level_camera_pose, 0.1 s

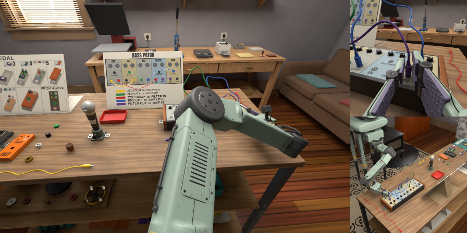R 290 401 597, -36 9 93, 93 0 36, 13. Base. Head -4 36. Camera 1336, 0 59 81, 100 0 0
R572600399464509593593500536013 B500500500 E500500

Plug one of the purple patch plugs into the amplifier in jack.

R572600399464509593593500536023
